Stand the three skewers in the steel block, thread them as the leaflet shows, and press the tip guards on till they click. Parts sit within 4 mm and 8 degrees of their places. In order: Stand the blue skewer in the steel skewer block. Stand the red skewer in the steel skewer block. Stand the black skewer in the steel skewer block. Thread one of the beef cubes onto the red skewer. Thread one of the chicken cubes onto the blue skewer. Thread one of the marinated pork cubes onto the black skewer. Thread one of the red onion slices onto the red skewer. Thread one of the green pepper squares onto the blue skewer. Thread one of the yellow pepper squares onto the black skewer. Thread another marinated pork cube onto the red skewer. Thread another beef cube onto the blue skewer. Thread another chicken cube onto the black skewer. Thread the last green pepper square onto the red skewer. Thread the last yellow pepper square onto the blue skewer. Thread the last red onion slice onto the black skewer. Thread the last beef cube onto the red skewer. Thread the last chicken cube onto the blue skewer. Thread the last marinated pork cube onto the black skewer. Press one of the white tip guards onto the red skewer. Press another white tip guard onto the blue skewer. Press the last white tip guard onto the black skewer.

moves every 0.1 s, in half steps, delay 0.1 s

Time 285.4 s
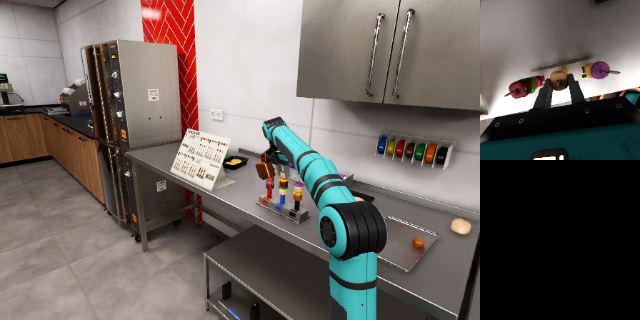C518 R550608524525594523567500426030

hold
hold
R499498497500502500517
hold
hold
hold
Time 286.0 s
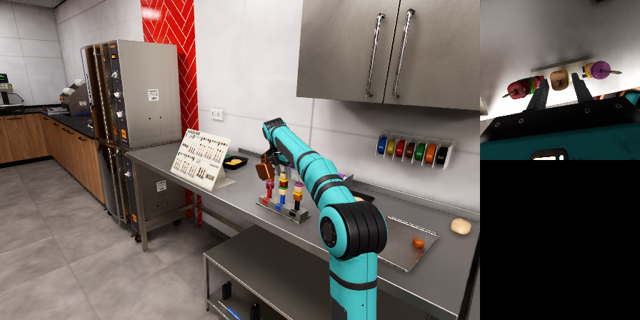C518 R550608524526594523567500426047

R496496495
R489490488
R480484477
R473476451
R474472424
R506478401500506500500
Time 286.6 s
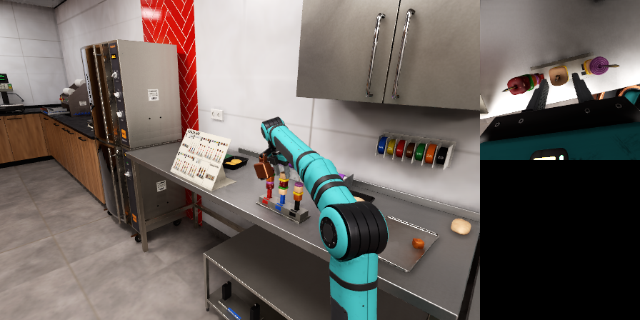C518 R547607521526594523567500426047

R547488387500514500500
R594500380500522500500
R625508376499530502500
R643512374499534502500
R651514375500536500500
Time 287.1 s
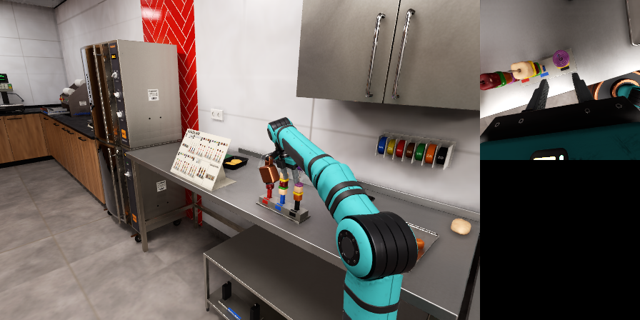C518 R559606500528594520558500419047

R655518381500536500500
R660522385498536499500
R666528393498536499500
R669532401498536499500
R672536410501538498500
